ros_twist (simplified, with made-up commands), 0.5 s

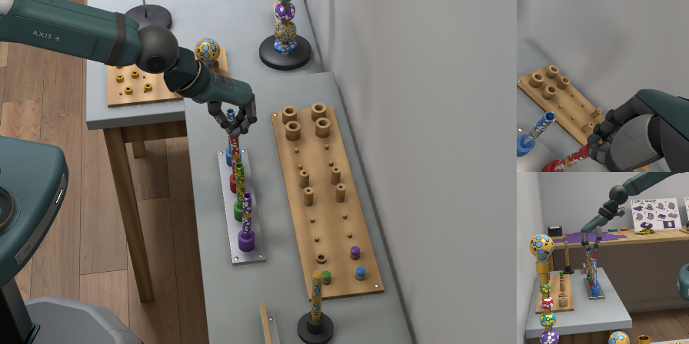R 476 205 158, 1 0 -100, 91 41 1, 0, tips 17 43 123, 24 54 125, 6 51 125. Base. Camera 835 -831 1210, -20 65 -73, 96 27 -2

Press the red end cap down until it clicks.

twist: {linear: {x: -0.002, y: -0.002, z: -0.014}, angular: {x: 0.00, y: 0.00, z: 0.00}}
gripper: {position: 0.000}
thumb: {thumb_x: 0.000, thumb_y: 0.000, thumb_z: 0.000}
index: {index_x: 0.000, index_y: 0.000, index_z: 0.000}
middle: {middle_x: 0.000, middle_y: 0.000, middle_z: 0.000}
cmd_vel: {linear: {x: 0.000, y: 0.000}, angular: {z: 0.000}}
